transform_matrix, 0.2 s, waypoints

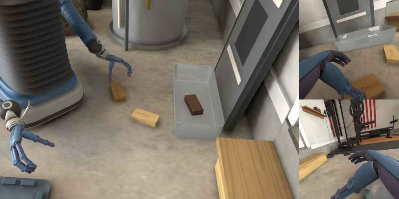R 718 -262 308, 77 39 -50, 55 -80 22, 116, tips 15 -27 139, 23 111 142, 6 111 142, -11 112 137. L 298 424 121, 49 -10 -86, -41 -90 -13, 103, tips 15 17 141, 23 -100 142, 6 -101 142, -10 -101 138. Camera 1478 -483 1191, -54 54 -64, 67 74 5
right matrix: 0.317 0.554 0.770 0.718 0.452 -0.802 0.391 -0.262 0.834 0.224 -0.505 0.308; gripper: 0.116; thumb: 0.015 -0.027 0.139; index: 0.023 0.111 0.142; middle: 0.006 0.111 0.142; ring: -0.011 0.112 0.137
left matrix: 0.770 -0.408 0.492 0.298 -0.414 -0.904 -0.102 0.424 0.486 -0.125 -0.865 0.121; gripper: 0.103; thumb: 0.015 0.017 0.141; index: 0.023 -0.100 0.142; middle: 0.006 -0.101 0.142; ring: -0.010 -0.101 0.138

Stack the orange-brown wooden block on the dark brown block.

right matrix: 0.313 0.567 0.762 0.719 0.460 -0.792 0.401 -0.262 0.831 0.225 -0.509 0.308
left matrix: 0.753 -0.412 0.513 0.286 -0.413 -0.903 -0.119 0.406 0.512 -0.123 -0.850 0.092; index: 0.023 -0.102 0.142; middle: 0.006 -0.100 0.142
